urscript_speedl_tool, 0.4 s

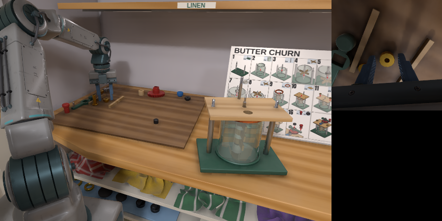R -267 359 924, 1 100 0, 98 -1 22, 40. Base. Camera 390, 0 42 91, 100 0 0

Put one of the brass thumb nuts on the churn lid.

speedl(in_tool([0.001, -0.001, 0.008, 0.00, 0.00, 0.00]), a=5)
rq_move(163)
set_base([0.000, 0.000, 0.000])
